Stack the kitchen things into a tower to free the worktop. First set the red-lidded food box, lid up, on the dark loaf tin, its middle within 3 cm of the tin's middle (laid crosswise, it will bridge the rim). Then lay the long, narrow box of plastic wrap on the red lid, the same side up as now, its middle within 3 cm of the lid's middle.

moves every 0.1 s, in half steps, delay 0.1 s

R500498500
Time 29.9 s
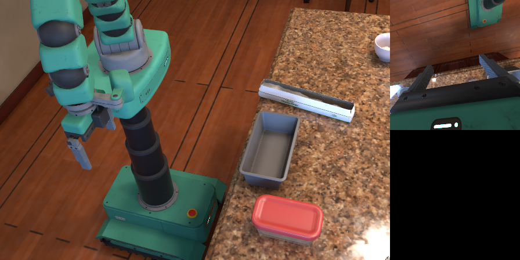C546 R426679411500600499532501595110e420591467

R516506500499500498500
R539516497499500496500
R563528496499500493500
R582540494497500490500
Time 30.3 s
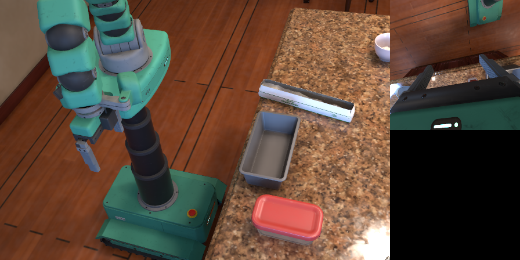C546 R432682410502600499532500595110e422592467

R595544494494500489500
R599544493494500489500
R599544493496500488500
R595544491494500487500
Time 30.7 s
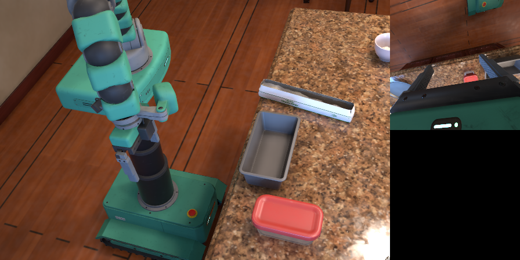C546 R452692409509599496532501595110e432597464

R595546491494500487500
R593544492494502487500
R595544494496500488500
R596546493496500488500
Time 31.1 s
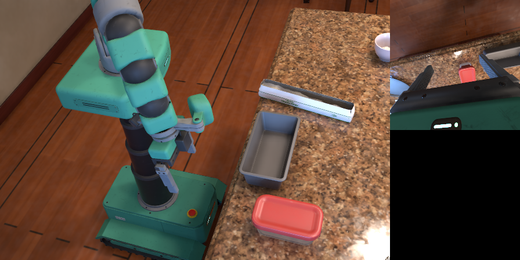C546 R474703408518598494533500594110e442605460

R595550491496500488500
R592548491494500487500
R592546491494500487500
R589552490496502488500
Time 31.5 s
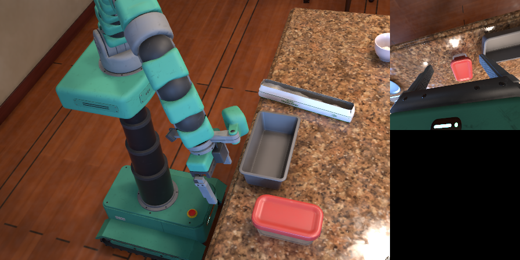C546 R495714406526596491533500594110e454614455

R584552487495502491500
R576550486494500492500
R559546491495500494500
R539534492
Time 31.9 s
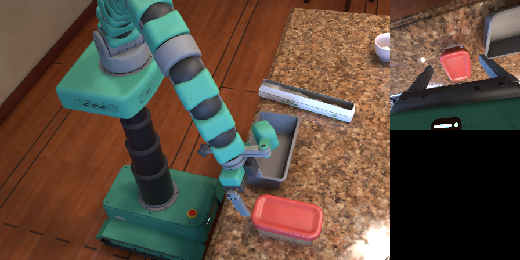C546 R512726404530595490533500594110e465626451

R521518494498500497500
hold
hold
hold
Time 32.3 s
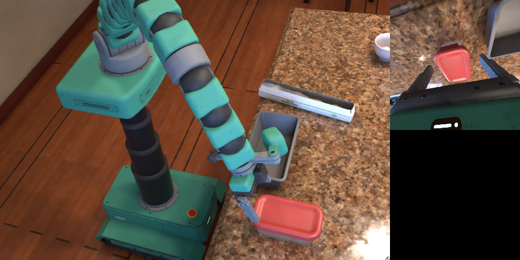C546 R517730403532594489534500594110e470631450

hold
hold
hold
hold
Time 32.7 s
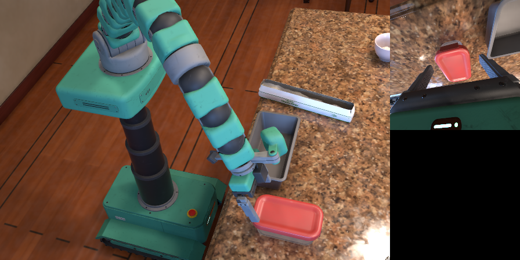C546 R517730403532594489534500594110e469630450

R498496501
hold
hold
R499500498
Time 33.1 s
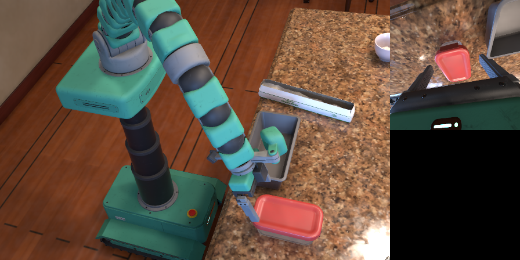C546 R517729403532594488533500594110e469630450

R505512491
R513526484500498500500
R519534482
R523534484499498498500
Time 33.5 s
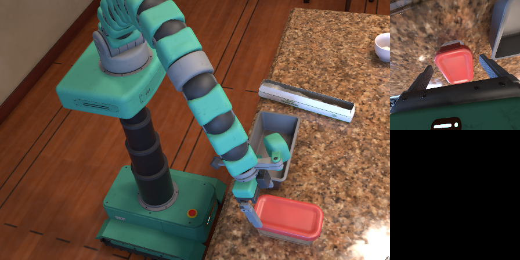C546 R519734400532594489533500595110e471634448

R524536489
R524534491
R521526491
R518520494
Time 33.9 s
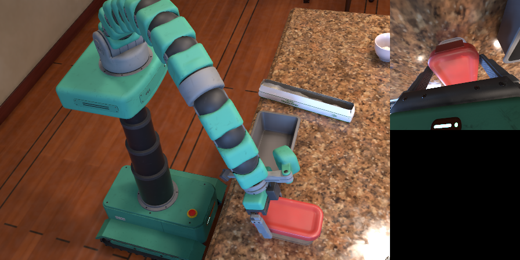C546 R524742398532594490532500595110e476643445

R515520496
R512516498
R506508498
hold
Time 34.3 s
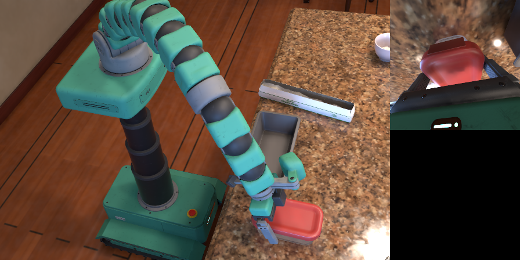C546 R527747397532594490532500595110e479648444

hold
hold
R500496500500500500460
R500496500500500500460
